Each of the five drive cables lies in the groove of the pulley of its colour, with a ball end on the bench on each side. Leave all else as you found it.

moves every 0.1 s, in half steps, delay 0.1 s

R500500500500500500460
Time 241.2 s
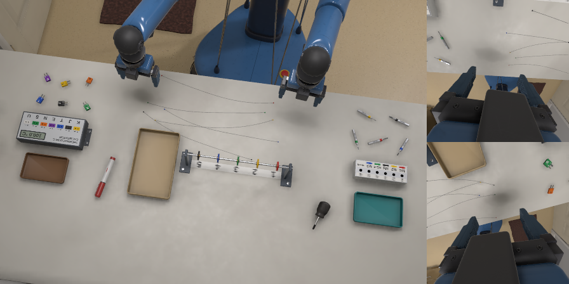C572 R447839412500600500403500526094e482791483 L566831392500600500403500526094e593796464

R500502498500492500460 L510500497
R499504494498480500460 L523498491
R498516486496462501500 L542498483
R497534478496444501460 L563500472
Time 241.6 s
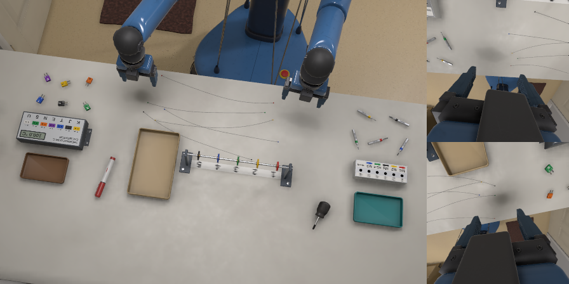C572 R447840411500600499401500515074e482790483 L569831391500600500403500526094e594795464

R497550474494430503460 L580502464
R496564470493422505460 L592500460
R496570470495420505500 L594498460
R496568472495422505500 L588500463
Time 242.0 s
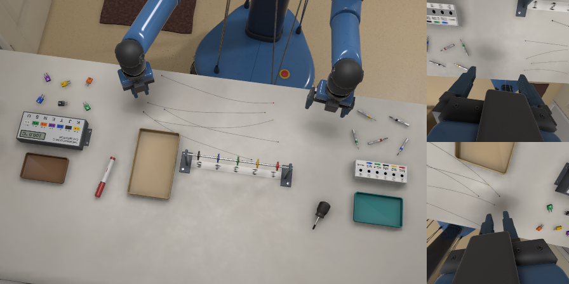C572 R446852405500600495408498461016e481789480 L588831383500600500403500526094e599794460

R495560476493434507500 L575500468
R496546482495450505500 L557498477
R499528490496468502500 L536498485
R497512494498486502500 L515498494
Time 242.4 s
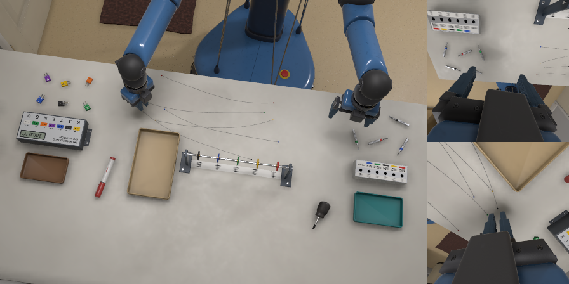C572 R445864400500600492435493424012e479786475 L603831376500600500403500526094e604792454

hold
hold
hold
hold
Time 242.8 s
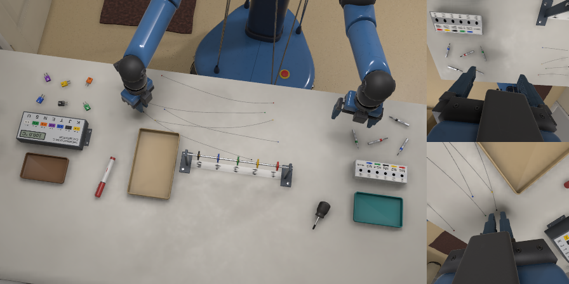C572 R445865399499600491438493422012e478785474 L604831376500600500403500526094e604792453

R506514497
R509528495
R507536495
R505536495
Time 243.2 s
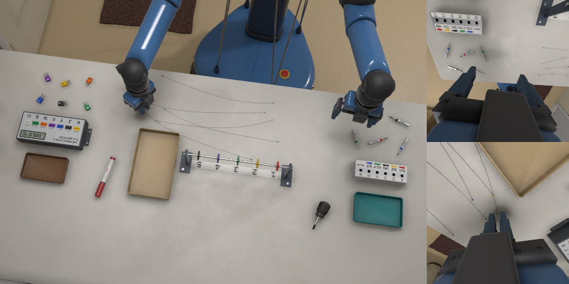C572 R446870399499600491438493422012e478784472 L604831376500600500403500526094e604792453

R504528498
R500520498
R500512500
R500504500
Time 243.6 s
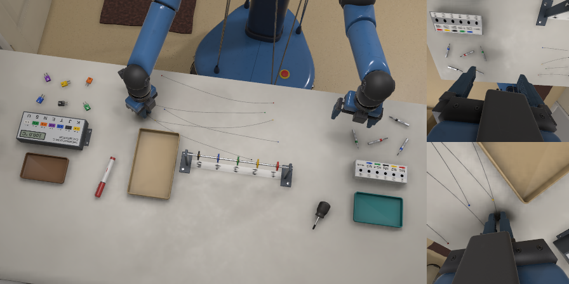C572 R447876398499600491438493422012e476780468 L604831376500600500403500526094e604792453

R500502502
R500500500
R500500500500500500497
hold
hold
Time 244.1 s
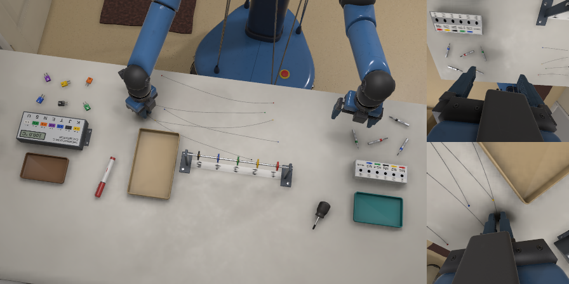C572 R447876398499600491438493422012e476779467 L604831376500600500403500526094e604792454

R500498500498500500497
hold
R500500502500500500497
hold
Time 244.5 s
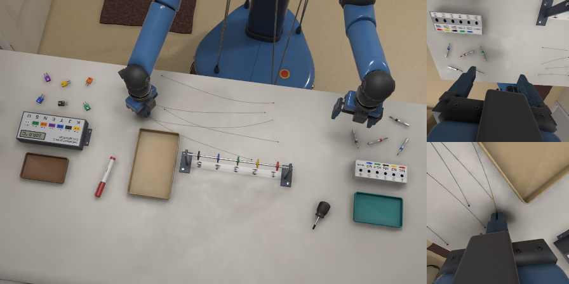C572 R447876398499600491438492422003e476780468 L604831376500600500403500526094e604792453

R500500500
hold
hold
R500500500500500500507
hold
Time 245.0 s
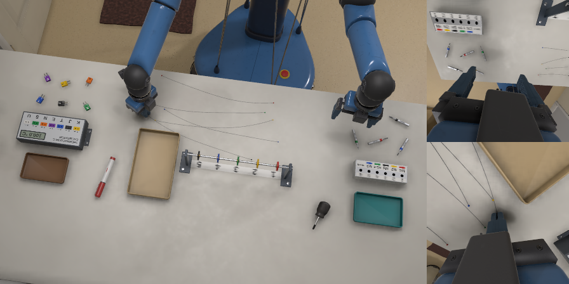C572 R447876398499600491438492422002e476780468 L604831376500600500403500526094e604792453

hold
hold
hold
hold
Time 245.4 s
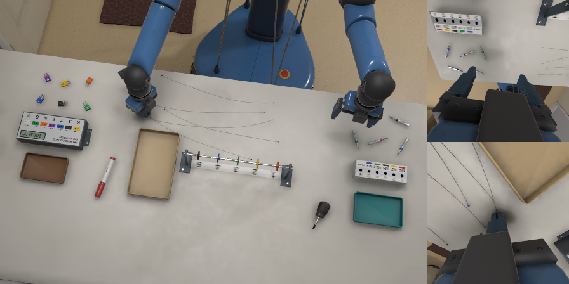C572 R447876398499600491438492422002e476779467 L604831376500600500403500526094e604792453

hold
R502490500
R504476499498500500500
R514456496496500501500
R527436491494502501500
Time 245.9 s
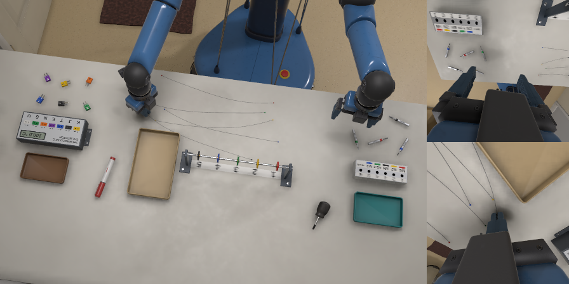C572 R448873398499599490438491422002e478782470 L604831376500600500403500526094e604792453

R544418482494506501500
R559404476494508499500
R575398468494510499500
R586398463492512499500
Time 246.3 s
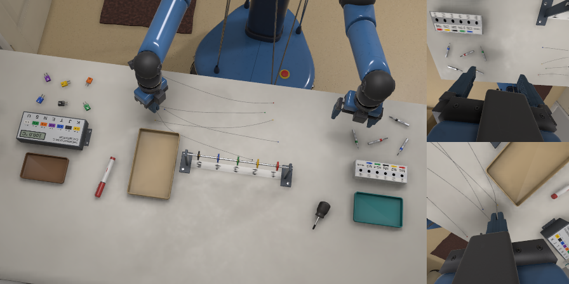C572 R458853393498599484434487426002e485788477 L604831376500600500403500526094e604792453

R592398460490514497500
R594396462488516498500
R596394462484518498500
R596396462483520496500
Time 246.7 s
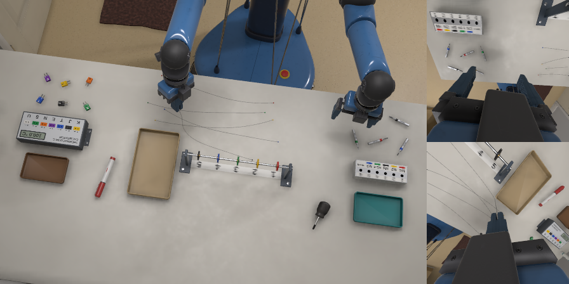C572 R479830385496597476426481436002e492789477 L604831376500600500403500526094e604792453

R596396462483520494500
R596394460481520494500
R596396460481522492500
R594398462483522492500
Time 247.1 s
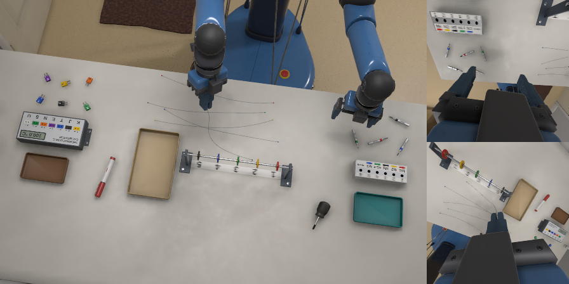C572 R500807376495593463416476451002e500786472 L604831376500600500403500526094e604792453

R592396464483520492500
R588394465481520490500
R575396470482522488500
R562396478482520488500
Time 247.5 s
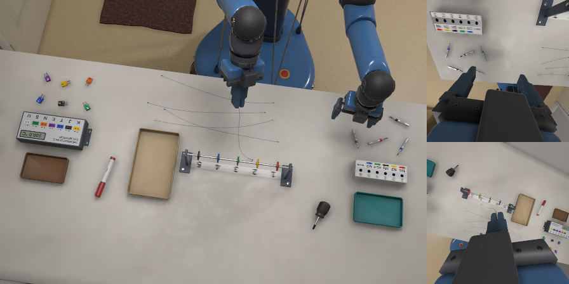C572 R520784368494587452408477470002e510779463 L604831376500600500403500526094e604792453

R544396484484518486500
R527398489484518486500
R509406491486518486500
R495420491488516485500
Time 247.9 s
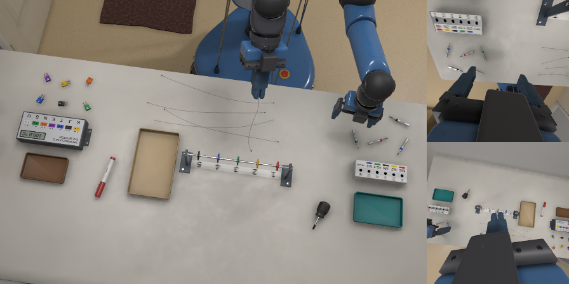C572 R529761365495581442402484486002e517770455 L604831376500600500403500526094e604792453

R484440484488516485500
R477460479490514487500
R475478475492512487500
R472492473494512487500
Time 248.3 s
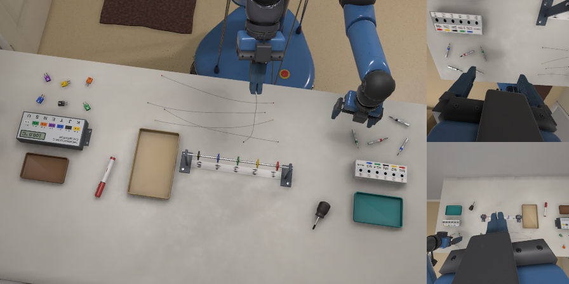C572 R525749361496577436400494499002e516764450 L604831376500600500403500526094e604792454

R470498474496510488500
R470500474499508490500
R470500474501506492500
R468500474503504492500
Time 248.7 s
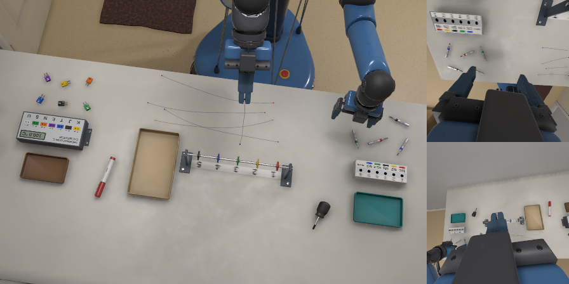C572 R518749355498576435400503506002e512762448 L604831376500600500403500526094e604792453

R468498472503502494500
R468500472503502496500
R468500474503500496500
R468500474506500497500
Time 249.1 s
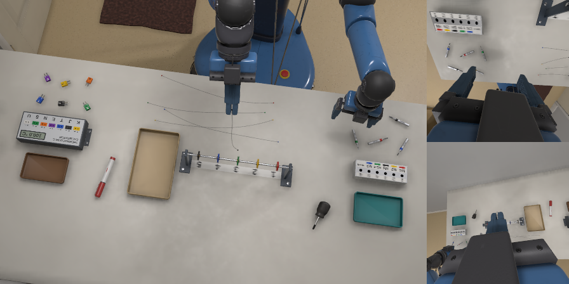C572 R511749348501578438401507508002e507758444 L604831376500600500403500526094e604792454

R468498472506500497500
R468498474506498497500
R468498474506498499500
R468498472506500499500
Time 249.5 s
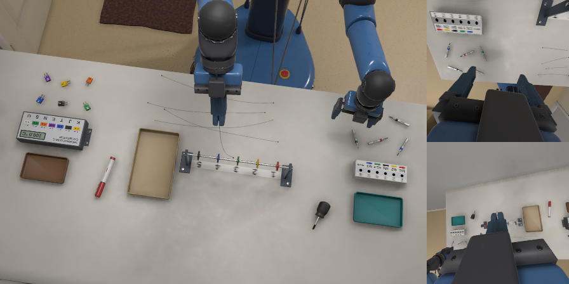C572 R504749342503581442401509508002e502751440 L604831376500600500403500526094e604792454

R468500474508500499500
R468500474508500499500
R468498474506500499500
R468498474506500499500
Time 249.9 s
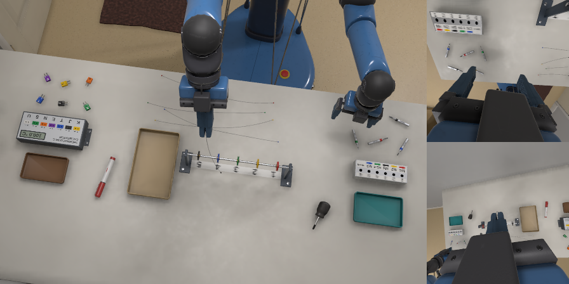C572 R497749336503585447401509508002e498742436 L604831376500600500403500526094e604792454

R468500474506500499500
R470500474506500499500
R475498477504500499500
R480498484504500499500
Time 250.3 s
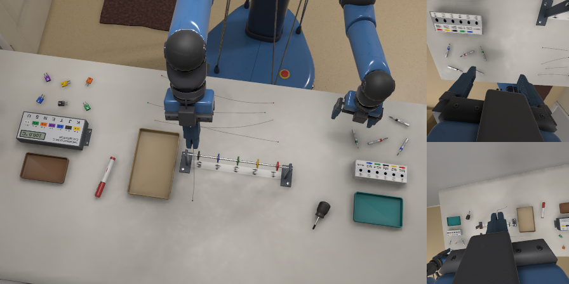C572 R490749330504587451401509509002e494730433 L604831376500600500403500526094e604792454

R487498492504500499500
R493498495
hold
R498498500
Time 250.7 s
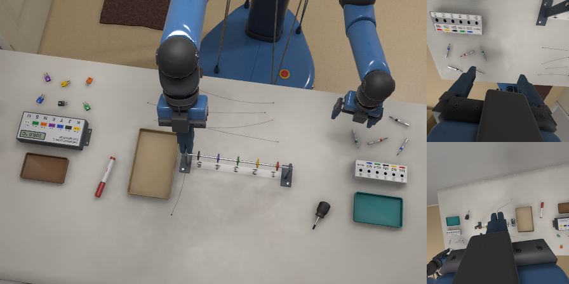C572 R488749327504588453401510509002e492722431 L604831376500600500403500526094e604792454

hold
hold
hold
hold
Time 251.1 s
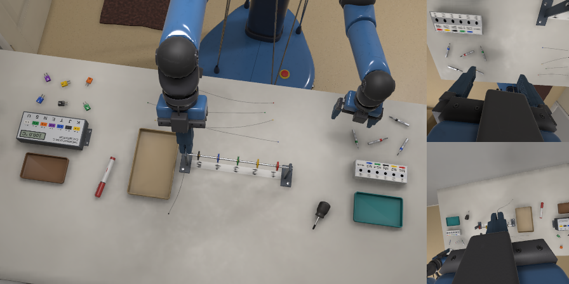C572 R488749327504588453401510509002e492722431 L604831376500600500403500526094e604792454

hold
hold
hold
hold
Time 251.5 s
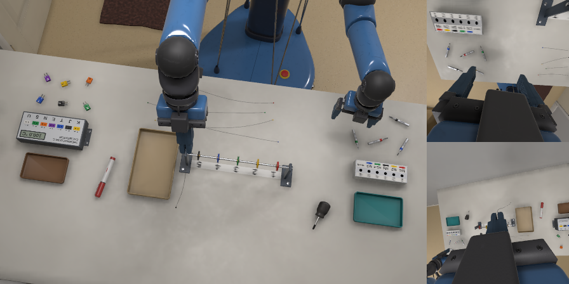C572 R488749328504588453401510509002e492722431 L604831376500600500403500526094e604792453

hold
hold
hold
hold
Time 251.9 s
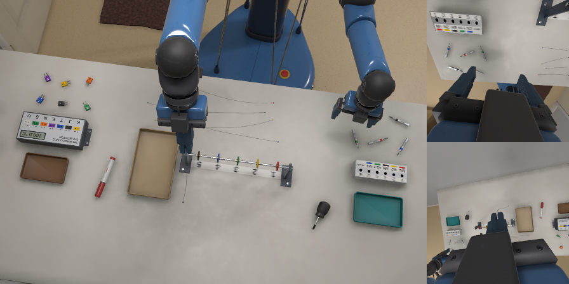C572 R488749328504588453401510509002e492722431 L604831376500600500403500526094e604792453

hold
hold
hold
hold
